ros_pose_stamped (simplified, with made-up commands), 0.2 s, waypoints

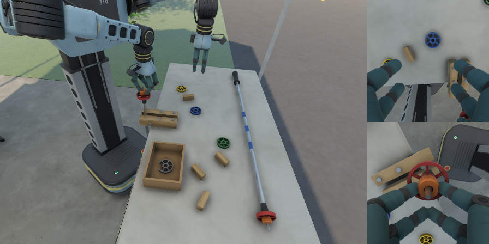R 328 41 927, 0 0 -100, -98 -19 1, 19, tips 18 -17 130, 19 19 130, -19 5 126, -19 -5 126. L 443 250 1009, 0 0 -100, 52 -85 0, 67, tips 19 41 131, 19 -42 131, -19 -41 131, -19 41 131. Base. Camera 881 -393 1399, -45 57 -69, 75 66 6
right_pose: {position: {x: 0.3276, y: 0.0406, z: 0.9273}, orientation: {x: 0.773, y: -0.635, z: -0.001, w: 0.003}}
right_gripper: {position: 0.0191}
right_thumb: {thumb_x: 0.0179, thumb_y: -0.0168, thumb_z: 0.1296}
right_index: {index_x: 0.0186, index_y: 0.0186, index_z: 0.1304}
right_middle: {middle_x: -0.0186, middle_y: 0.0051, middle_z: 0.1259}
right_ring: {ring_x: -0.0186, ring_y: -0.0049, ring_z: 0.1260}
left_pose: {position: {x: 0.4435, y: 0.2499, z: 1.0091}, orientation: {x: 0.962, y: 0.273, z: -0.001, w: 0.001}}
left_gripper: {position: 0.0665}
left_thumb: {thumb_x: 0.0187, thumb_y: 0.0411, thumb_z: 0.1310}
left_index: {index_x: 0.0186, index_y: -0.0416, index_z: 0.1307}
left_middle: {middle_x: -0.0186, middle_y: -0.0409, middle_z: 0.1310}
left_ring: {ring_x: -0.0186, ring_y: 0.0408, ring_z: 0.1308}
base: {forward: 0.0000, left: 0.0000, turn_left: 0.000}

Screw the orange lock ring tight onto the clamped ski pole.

right_pose: {position: {x: 0.3400, y: 0.0388, z: 0.9273}, orientation: {x: 0.518, y: -0.855, z: 0.000, w: -0.001}}
right_gripper: {position: 0.0043}
right_thumb: {thumb_x: 0.0182, thumb_y: 0.0075, thumb_z: 0.1174}
right_index: {index_x: 0.0186, index_y: -0.0203, index_z: 0.1064}
right_middle: {middle_x: -0.0186, middle_y: -0.0172, middle_z: 0.1104}
right_ring: {ring_x: -0.0186, ring_y: 0.0175, ring_z: 0.1106}
left_pose: {position: {x: 0.4433, y: 0.2498, z: 1.0092}, orientation: {x: 0.962, y: 0.273, z: 0.000, w: 0.000}}
left_gripper: {position: 0.0668}
left_thumb: {thumb_x: 0.0187, thumb_y: 0.0409, thumb_z: 0.1313}
left_index: {index_x: 0.0186, index_y: -0.0421, index_z: 0.1307}
left_middle: {middle_x: -0.0186, middle_y: -0.0410, middle_z: 0.1310}
left_ring: {ring_x: -0.0186, ring_y: 0.0414, ring_z: 0.1306}
